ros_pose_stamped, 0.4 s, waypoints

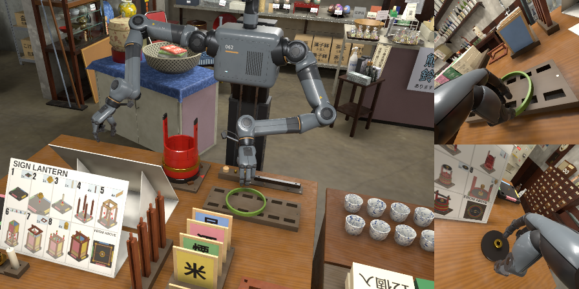R 491 -507 145, 0 0 -100, 82 -57 0, 33, tips 17 12 124, 27 80 125, 6 44 75, -13 41 66. L 510 114 78, 13 4 -99, -91 -38 -13, 18, tips 17 -30 124, 25 -65 125, 6 -64 124, -13 -40 66. Base. Camera 1661 328 938, -82 -23 -51, -29 96 4
right_pose: {position: {x: 0.4909, y: -0.5070, z: 0.1446}, orientation: {x: 0.886, y: 0.463, z: 0.000, w: 0.002}}
right_gripper: {position: 0.0327}
right_thumb: {thumb_x: 0.0171, thumb_y: 0.0125, thumb_z: 0.1237}
right_index: {index_x: 0.0266, index_y: 0.0798, index_z: 0.1246}
right_middle: {middle_x: 0.0056, middle_y: 0.0436, middle_z: 0.0747}
right_ring: {ring_x: -0.0132, ring_y: 0.0407, ring_z: 0.0663}
left_pose: {position: {x: 0.5101, y: 0.1143, z: 0.0778}, orientation: {x: -0.831, y: 0.552, z: -0.042, w: 0.050}}
left_gripper: {position: 0.0181}
left_thumb: {thumb_x: 0.0169, thumb_y: -0.0295, thumb_z: 0.1235}
left_index: {index_x: 0.0251, index_y: -0.0646, index_z: 0.1250}
left_middle: {middle_x: 0.0056, middle_y: -0.0638, middle_z: 0.1244}
left_ring: {ring_x: -0.0131, ring_y: -0.0401, ring_z: 0.0663}
base: {forward: 0.0000, left: 0.0000, turn_left: 0.000}

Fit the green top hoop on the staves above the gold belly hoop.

right_pose: {position: {x: 0.4908, y: -0.5069, z: 0.1447}, orientation: {x: 0.886, y: 0.463, z: 0.000, w: 0.002}}
right_gripper: {position: 0.0326}
right_thumb: {thumb_x: 0.0171, thumb_y: 0.0128, thumb_z: 0.1237}
right_index: {index_x: 0.0263, index_y: 0.0799, index_z: 0.1245}
right_middle: {middle_x: 0.0056, middle_y: 0.0437, middle_z: 0.0741}
right_ring: {ring_x: -0.0134, ring_y: 0.0407, ring_z: 0.0661}
left_pose: {position: {x: 0.5104, y: 0.1139, z: 0.0792}, orientation: {x: -0.831, y: 0.553, z: -0.041, w: 0.050}}
left_gripper: {position: 0.0291}
left_thumb: {thumb_x: 0.0164, thumb_y: -0.0145, thumb_z: 0.1255}
left_index: {index_x: 0.0266, index_y: -0.0811, index_z: 0.1270}
left_middle: {middle_x: 0.0056, middle_y: -0.0523, middle_z: 0.1124}
left_ring: {ring_x: -0.0133, ring_y: -0.0402, ring_z: 0.0661}
